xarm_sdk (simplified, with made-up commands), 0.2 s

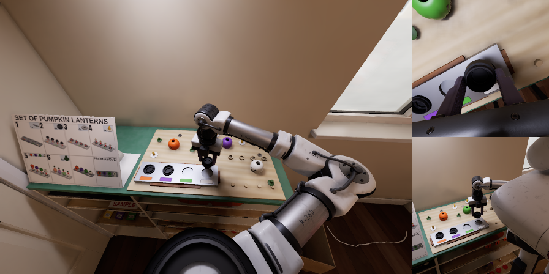R 616 -48 973, 0 -1 -100, -41 -91 1, 48. Base. Camera 252 -8 1449, 73 -7 -68, -9 -100 0
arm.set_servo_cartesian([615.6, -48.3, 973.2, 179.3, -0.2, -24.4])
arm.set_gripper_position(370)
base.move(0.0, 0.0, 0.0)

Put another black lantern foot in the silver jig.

arm.set_servo_cartesian([611.4, 4.3, 968.2, 179.5, -0.2, -24.4])
arm.set_gripper_position(294)
base.move(-0.1, -0.1, 0.0)
